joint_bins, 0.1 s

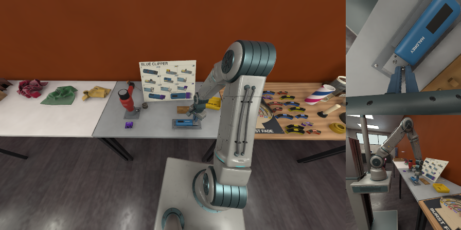R joints -4 35 8 122 -11 24 59, 477 77 41, 1 0 -100, 62 79 0, 7. Torso joints 548. Base. Camera -4 162 730, 58 10 -81, 16 -99 0

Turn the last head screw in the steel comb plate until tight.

120 128 118 128 142 128 154 0 128 128 128 128
